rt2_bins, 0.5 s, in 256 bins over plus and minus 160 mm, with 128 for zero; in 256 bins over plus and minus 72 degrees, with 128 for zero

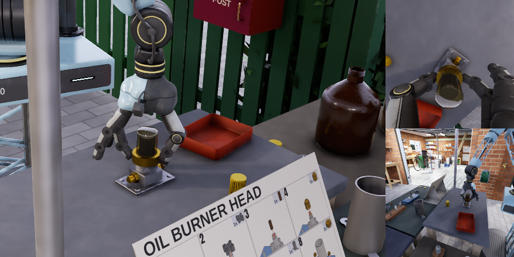R 463 164 70, 0 0 -100, -70 -71 0, 52, tips 0 -39 176, 30 95 176, 0 36 178, -30 94 176. Camera 1458 -407 688, -74 51 -44, 54 84 7

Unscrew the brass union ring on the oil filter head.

0 128 128 133 127 129 127 160 128 117 129 128 128 128 128 144 132 128 128 128
